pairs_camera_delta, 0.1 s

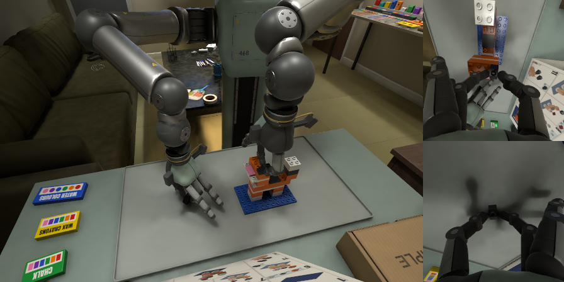R -70 157 636, 7 78 62, 82 31 -48, 20, tips 0 -20 145, 23 98 133, 0 18 147, -23 103 129. L 130 58 527, 1 70 71, 24 69 -68, 14, tips 0 17 144, 23 -89 140, 0 -15 146, -23 -82 144. Base. Camera 560, -3 -76 -65

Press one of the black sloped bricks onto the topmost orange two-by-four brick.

R: position x=-1 y=+1 z=+1 rotation rx=-0.1 ry=+0.0 rz=+0.0 grip=-9 thumb thumb_x=+0 thumb_y=+6 thumb_z=+0 index index_x=+0 index_y=+5 index_z=-4 middle middle_x=+0 middle_y=-5 middle_z=+0 ring ring_x=+0 ring_y=-1 ring_z=+1 | L: position x=+0 y=-9 z=-8 grip=+12 thumb thumb_x=+0 thumb_y=+8 thumb_z=+0 index index_x=+0 index_y=-7 index_z=-5 middle middle_x=+0 middle_y=-7 middle_z=+0 ring ring_x=+0 ring_y=-11 ring_z=-7 | base forward=+0 left=+0 turn_left=+0.0
